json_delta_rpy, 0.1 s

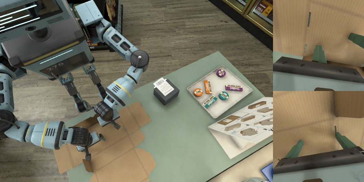R 560 -59 795, 0 0 -100, 2 -100 0, 110. L 497 88 800, 0 0 -100, 2 -100 0, 0. Base. Camera 833 140 1703, -44 17 -88, 48 88 -7

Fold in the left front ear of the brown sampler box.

{"left": {"position": {"x": 17.9, "y": 12.3, "z": 2.1}}}
